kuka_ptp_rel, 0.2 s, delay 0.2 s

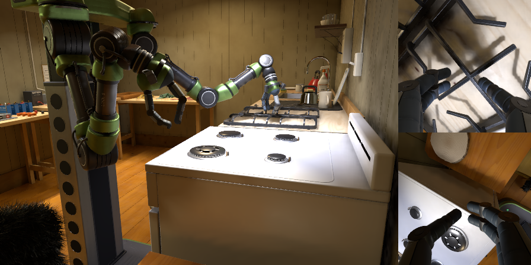R joints 28 20 138 47 -107 156, 499 -316 1074, 31 9 -95, -81 -49 -32, 8, tips 0 -13 145, 12 12 146, -12 12 146. L joints 33 44 79 29 -110 113, 612 544 981, -8 19 -98, 70 -69 -19, 43, tips 0 30 145, 12 -30 147, -12 -30 147. Torso joints 559. Base. Camera 843 -952 1205, -38 90 -22, 92 38 -3

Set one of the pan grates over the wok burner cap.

R: GRIP(8.7)
L: PTP_REL {A1 -0.01, A2 -0.74, A3 -0.82, A4 -0.21, A5 1.38, A6 -0.77}
L: GRIP(42.9)
